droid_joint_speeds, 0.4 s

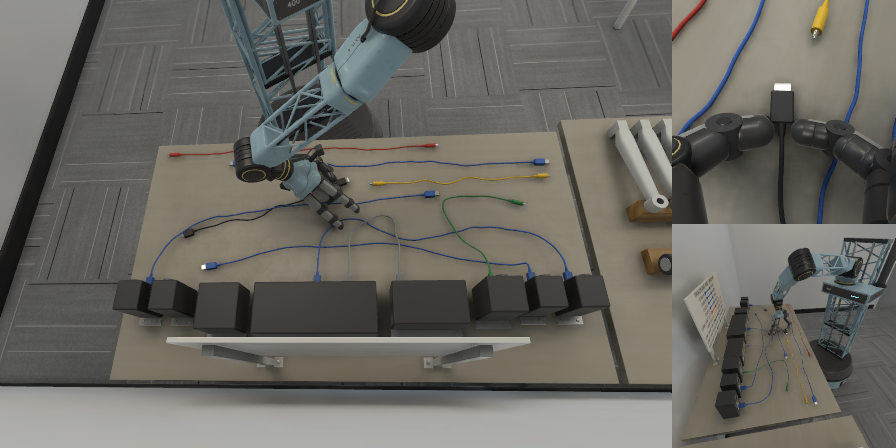R joints -3 80 -50 117 96 92 -100, 518 -171 15, 22 63 -74, 97 -24 8, 12, tips 0 -20 158, 30 104 173, 0 15 160, -30 120 161. Torso joints 569. Base. Camera 992 -383 976, -36 14 -92, 53 85 -7

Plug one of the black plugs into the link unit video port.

[-0.14, -0.12, -0.04, 0.17, 0.04, 0.00, 0.06, 1.00, 0.000, -0.013, 0.011, 0.000, -0.006, 0.003, 0.000, 0.022, 0.019, 0.000, -0.023, 0.016, 0.002, 0.000, 0.000, 0.000]
